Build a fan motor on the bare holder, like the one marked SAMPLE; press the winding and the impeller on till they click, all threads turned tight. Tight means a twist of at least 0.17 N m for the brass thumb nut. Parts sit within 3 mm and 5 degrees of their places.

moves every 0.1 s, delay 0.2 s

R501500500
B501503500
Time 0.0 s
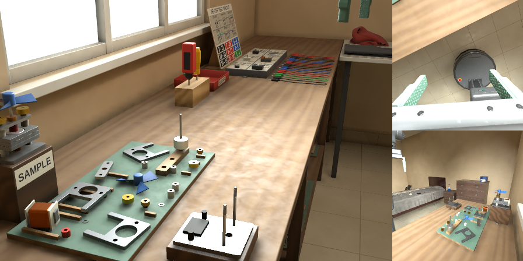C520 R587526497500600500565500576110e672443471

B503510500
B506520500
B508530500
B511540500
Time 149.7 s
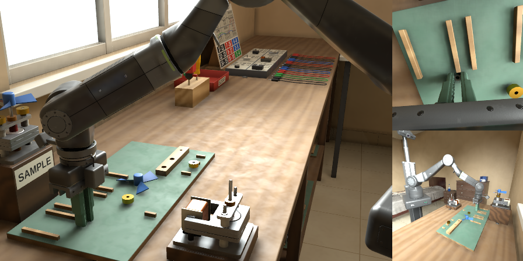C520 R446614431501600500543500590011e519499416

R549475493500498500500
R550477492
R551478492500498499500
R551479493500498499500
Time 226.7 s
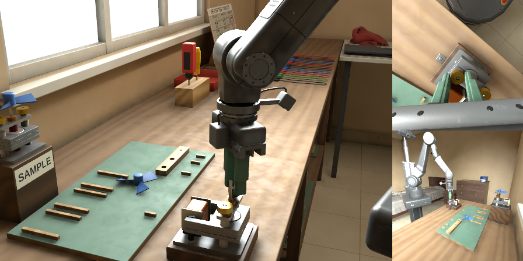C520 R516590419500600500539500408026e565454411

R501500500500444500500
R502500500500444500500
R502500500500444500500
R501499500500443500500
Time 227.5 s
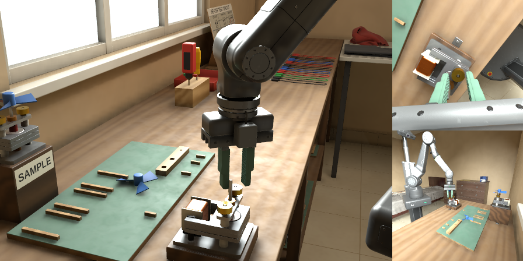C520 R516589419500600500592500539029e567453411

R501499500500444500500
R501499500500443500500
R501499501500443500500
R501500501500444500500
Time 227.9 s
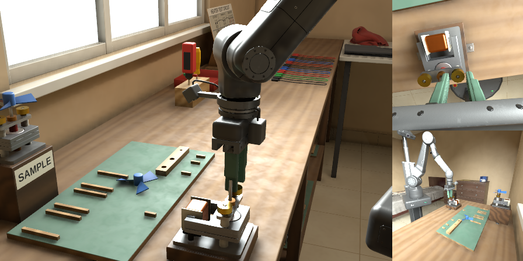C520 R516589419500600500533500595029e567453411

R501500500500444500500
R501499500500444500500
R501499501500443500500
R501502501500456500500
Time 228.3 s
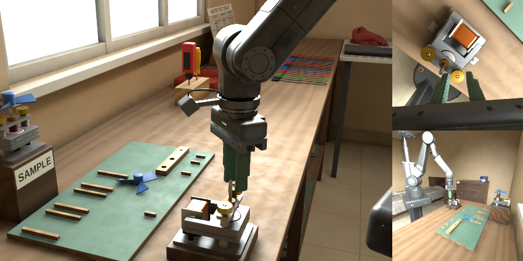C520 R516589419500600500450500587029e567453411

R501506500500479500500
R501507500500495501471
hold
hold
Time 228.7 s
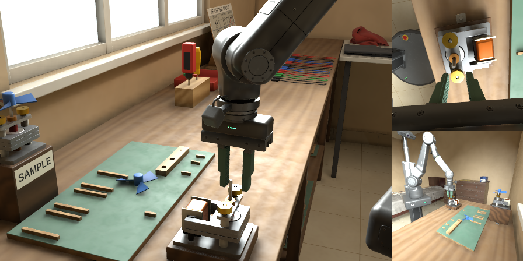C520 R516590419500600500409500542029e565454411

R500499501500500500500
hold
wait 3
R500499500500525500500
R500499500500549500500
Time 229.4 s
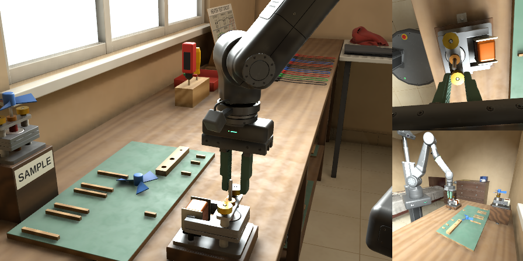C520 R516591419500600500409500542023e565454411

R500499501500557500500
R500499501500558500500
R500499501500558500500
R500499500500558500500
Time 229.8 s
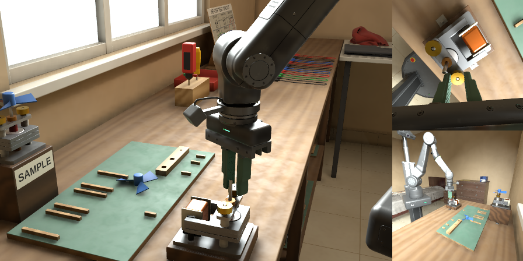C520 R516591419500600500446500584023e564454411

R500499500500558501500
R500499500500558501500
R500499500500558500500
R500499500500558500500
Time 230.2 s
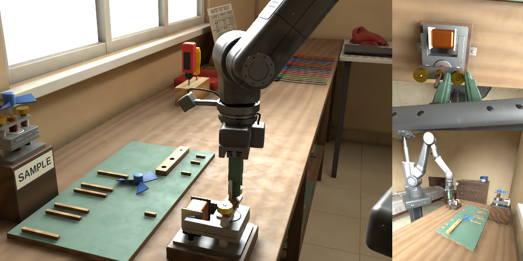C520 R516591419500600500530500595023e564454411

R500499501500558500500
R500499501500558500500
R500499500500558500500
R500499500500558500500
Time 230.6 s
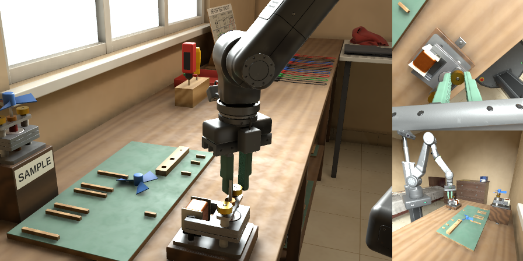C520 R516591419500600500593500538023e564454411

R500499500500558500500
R500499501500558500500
R500499501500558500500
R500499501500554500500
